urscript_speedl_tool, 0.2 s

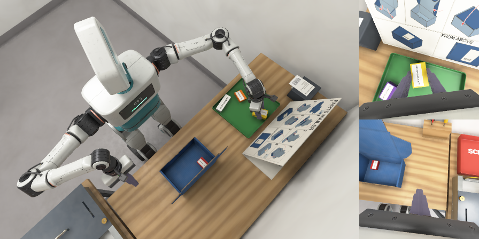R -284 1014 87, 24 94 -24, -72 0 -69, 0. L 352 1177 471, 32 94 -12, -35 0 -94, 49. Base. Camera 1212, -8 93 35, 100 8 0

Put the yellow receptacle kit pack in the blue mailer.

speedl(in_tool([0.000, 0.000, 0.000, 0.00, 0.00, 0.00]), a=5) # right
rq_move(255) # right
speedl(in_tool([0.014, 0.078, -0.218, -0.06, 0.00, 0.16]), a=5) # left
rq_move(177) # left
set_base([0.000, 0.000, 0.00])
